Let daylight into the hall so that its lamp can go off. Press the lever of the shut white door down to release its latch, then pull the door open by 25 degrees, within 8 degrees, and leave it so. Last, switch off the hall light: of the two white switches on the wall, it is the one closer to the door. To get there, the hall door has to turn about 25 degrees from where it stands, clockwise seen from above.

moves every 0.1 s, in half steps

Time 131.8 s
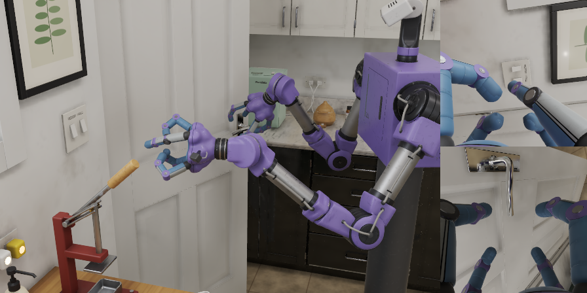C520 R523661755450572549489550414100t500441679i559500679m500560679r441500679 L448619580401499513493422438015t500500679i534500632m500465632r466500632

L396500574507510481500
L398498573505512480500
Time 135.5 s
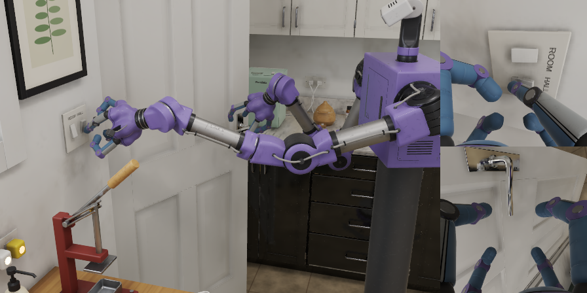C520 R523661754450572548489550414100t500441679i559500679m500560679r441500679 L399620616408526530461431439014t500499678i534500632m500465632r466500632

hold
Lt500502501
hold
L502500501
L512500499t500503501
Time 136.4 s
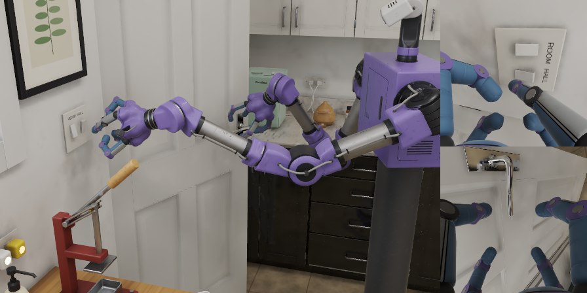C520 R522661754450572548489550414100t500441679i559500679m500560679r441500679 L407619614408526530461431439016t500501680i534500632m500465632r466500632

L576492474
L566492477
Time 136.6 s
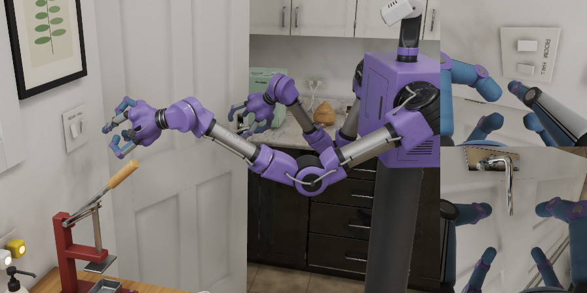C520 R523661754449572548489550414100t500441679i559500679m500560679r441500679 L416618611408526530461431439015t500500679i534500632m500465632r466500632

L549492482
L532492489
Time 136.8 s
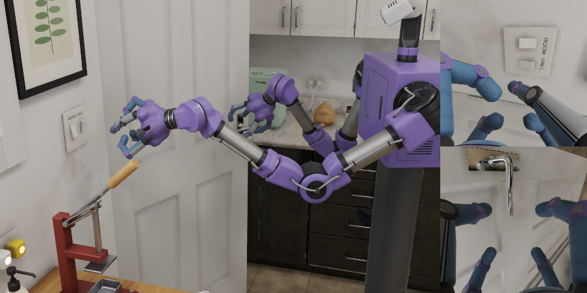C520 R522661754449572548489550414100t500441679i559500679m500560679r441500679 L421618609408526530461431439015t500500678i534500632m500465632r466500632

L517496495
hold
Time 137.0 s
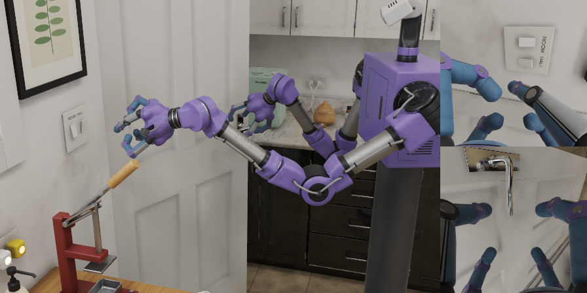C520 R523661755450572548489550414100t500441679i559500679m500560679r441500679 L423617609408526530461431439015t500500678i534500632m500465632r466500632

L501500498
hold
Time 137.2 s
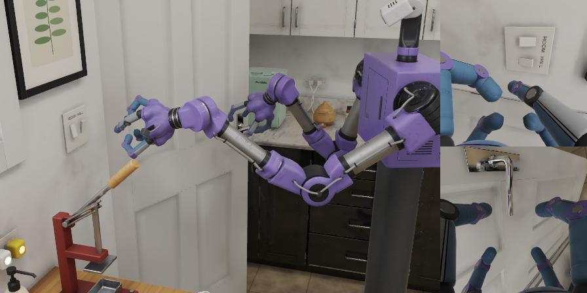C520 R523661755450572548489550414100t500441679i559500679m500560679r441500679 L423617608408526530461431439015t500500678i534500632m500465632r466500632

L500500500
hold
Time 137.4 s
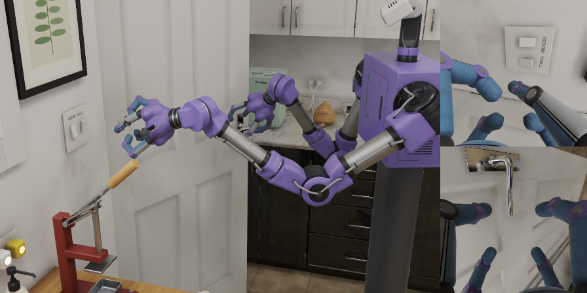C520 R523661755450572548489550414100t500441679i559500679m500560679r441500679 L424617608408526530461431439015t500500678i534500632m500465632r466500632

hold
hold
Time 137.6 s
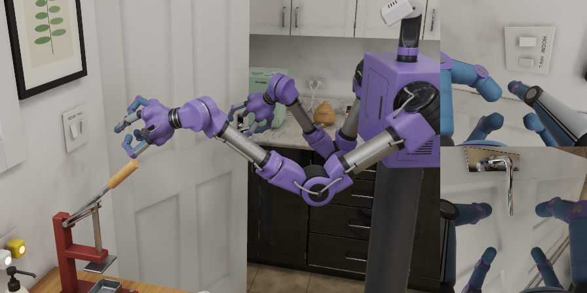C520 R523661755450572548489550414100t500441679i559500679m500560679r441500679 L423617608408526530461431439015t500500678i534500632m500465632r466500632

hold
hold
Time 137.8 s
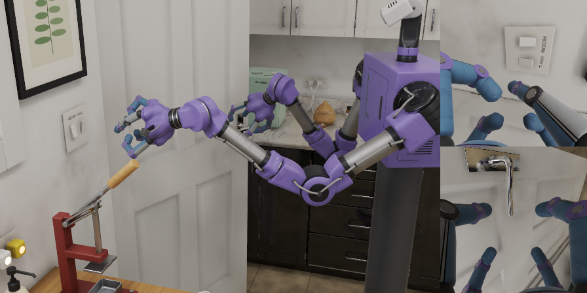C520 R523661755450572548489550414100t500441679i559500679m500560679r441500679 L423617608408526530461431439015t500500678i534500632m500465632r466500632

hold
hold
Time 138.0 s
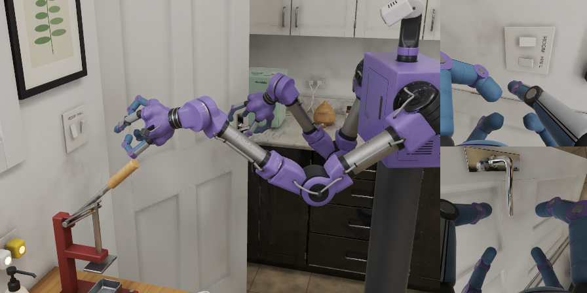C520 R523661755450572548489550414100t500441679i559500679m500560679r441500679 L423617608408526530461431439015t500500678i534500632m500465632r466500632

done
